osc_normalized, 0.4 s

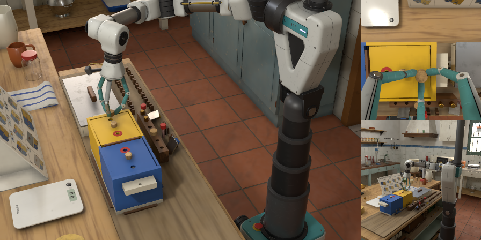R 579 -314 188, 14 -2 -99, -62 -78 -7, 21, tips 0 -16 197, 16 9 199, -15 9 199. Base. Camera 1084 1137 1212, -39 -72 -57, -87 48 -2

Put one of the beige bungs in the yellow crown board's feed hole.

[0.008, 0.004, -0.110, 0.000, 0.000, 0.000, 0.77, 0.000, -0.008, 0.008, -0.001, 0.007, 0.000, 0.006, 0.001, 0.000, 0.000, 0.000, 0.000]
